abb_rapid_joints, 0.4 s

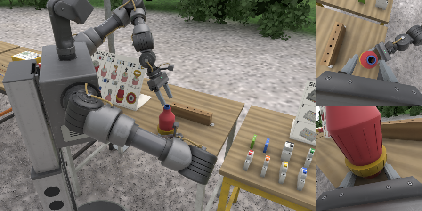R joints 68 34 -119 106 11 0 -121, 451 -2 876, 16 91 -38, 99 -17 0, 69. L joints 120 15 -114 129 -47 -12 -26, 455 23 1072, 32 -36 -88, -74 -68 1, 63. Torso joints 772. Base. Camera 67 -942 1684, 29 80 -53, 94 -34 0
T_ROB_R: MoveAbsJ [67.9,34.1,-118.8,106.2,10.8,-0.1,-120.9], vmax, fine, tool0;
T_ROB_R: g_MoveTo 68.8;
T_ROB_L: MoveAbsJ [120.0,14.9,-113.5,128.9,-47.4,-12.2,-25.7], vmax, fine, tool0;
T_ROB_L: g_MoveTo 63.4;
Set_torso [771.6];
Set_base [0.0,0.0,0.0];

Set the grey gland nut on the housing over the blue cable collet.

T_ROB_R: MoveAbsJ [67.8,34.3,-118.8,106.3,11.1,0.1,-121.1], vmax, fine, tool0;
T_ROB_R: g_MoveTo 62.0;
T_ROB_L: MoveAbsJ [122.7,28.9,-117.7,125.9,-48.3,0.2,-35.4], vmax, fine, tool0;
T_ROB_L: g_MoveTo 72.0;
Set_base [0.2,0.0,0.0];
